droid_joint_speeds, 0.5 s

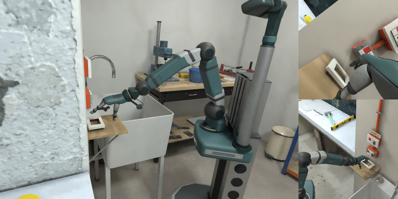R joints -22 14 114 -11 -14, 627 237 52, 48 4 -88, 75 51 43, 72, tips 16 -13 123, 15 105 124, 6 43 74. Torso joints 492. Base. Camera 290 1027 437, 14 -93 -33, -98 -16 6

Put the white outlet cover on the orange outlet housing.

[-0.01, 0.16, -0.26, 0.31, 0.00, 0.25, 0.000, 0.000, 0.000, 0.000, 0.000, 0.000, 0.000, 0.000, 0.000, 0.000, 0.000, 0.000, 0.000]
